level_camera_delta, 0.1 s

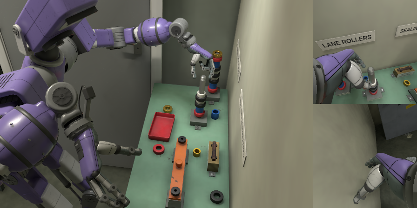R -55 594 460, 85 52 -5, -21 25 -95, 96, tips 15 -12 123, 21 106 124, 4 106 125, -13 107 122. L 196 835 1168, -1 91 -42, -100 0 1, 32, tips 15 -14 124, 15 -79 126, 6 -43 74, -10 -40 66. Base. Camera 1852, 0 65 76, 100 0 0

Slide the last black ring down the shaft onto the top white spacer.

R500500500 L500468475498494499500t500499500i500501500m500500500r500500500 B500500500
